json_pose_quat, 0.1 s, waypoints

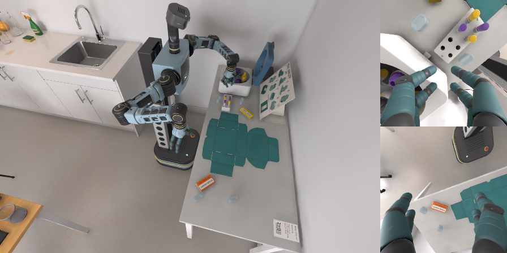R 218 -471 271, 0 0 -100, 34 94 0, 112, tips 19 -66 131, 19 66 131, -19 66 131, -19 -66 131. L 401 216 145, 0 1 -100, -73 -69 -1, 25, tips 19 21 131, 19 -21 131, -19 -21 132, -19 21 132. Base. Camera 403 -987 1094, -16 59 -79, 97 25 -1
{"right": {"position": [0.218, -0.471, 0.271], "rotation": [0.001, 0.175, 0.985, 0.000], "gripper": 0.112, "thumb": [0.019, -0.066, 0.131], "index": [0.019, 0.066, 0.131], "middle": [-0.019, 0.066, 0.131], "ring": [-0.019, -0.066, 0.131]}, "left": {"position": [0.401, 0.216, 0.145], "rotation": [0.005, -0.919, 0.395, 0.001], "gripper": 0.025, "thumb": [0.019, 0.021, 0.131], "index": [0.019, -0.021, 0.131], "middle": [-0.019, -0.021, 0.132], "ring": [-0.019, 0.021, 0.132]}, "base": [0.000, 0.000, 0.000]}

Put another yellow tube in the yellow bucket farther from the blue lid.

{"right": {"position": [0.218, -0.472, 0.271], "rotation": [0.002, 0.172, 0.985, 0.001]}, "left": {"position": [0.392, 0.143, 0.122], "rotation": [-0.003, -0.917, 0.399, 0.000], "ring": [-0.019, 0.021, 0.131]}, "base": [0.000, 0.000, 0.001]}
